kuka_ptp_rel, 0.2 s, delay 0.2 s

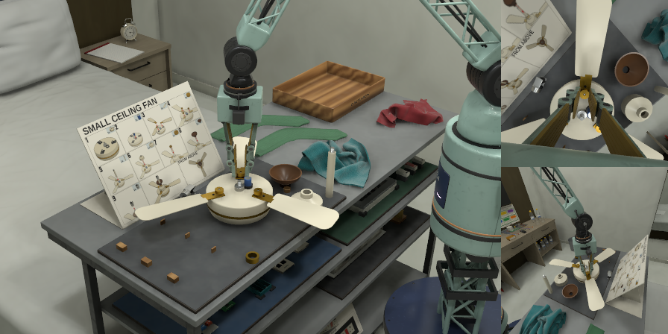R joints -8 40 112 0 28 99, 735 94 915, 0 0 -100, -100 2 0, 22. Torso joints 148. Base. Camera 627 1719 1885, 4 -86 -51, -100 -5 0

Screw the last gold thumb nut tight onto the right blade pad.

PTP_REL {A1 0.03, A2 0.03, A3 -0.06, A4 0.12, A5 0.07, A6 17.23}
GRIP(16.7)
